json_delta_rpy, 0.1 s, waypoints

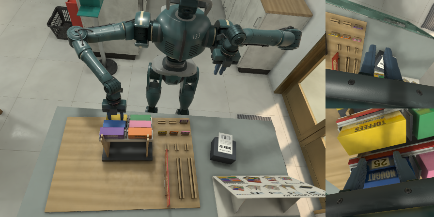R 465 -310 145, 27 2 -96, -6 100 0, 49. L 300 168 385, -1 -1 -100, -8 100 -1, 16. Base. Camera 984 -133 1086, -54 5 -84, -3 100 9

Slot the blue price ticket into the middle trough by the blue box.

{"right": {"position": {"x": -0.2, "y": -0.1, "z": -0.7}, "rotation": {"roll": 0.0, "pitch": 0.4, "yaw": 0.3}, "grip": 0.53}, "left": {"position": {"x": 0.3, "y": 0.2, "z": -0.8}, "rotation": {"roll": 0.0, "pitch": -0.4, "yaw": 0.0}}, "base": {"forward": 0.0, "left": 0.1, "turn_left": 0.0}}
